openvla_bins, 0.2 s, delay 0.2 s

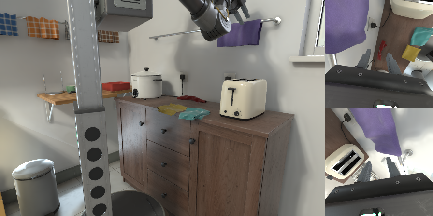R 436 -472 1022, 62 66 42, 66 -73 16, 42. L 292 -451 1166, 24 86 44, -68 48 -56, 45. Base. Camera 1080, -1 -97 -23

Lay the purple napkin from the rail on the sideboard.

137 120 136 122 111 134 98 143 111 130 133 129 124 106 128 128 128
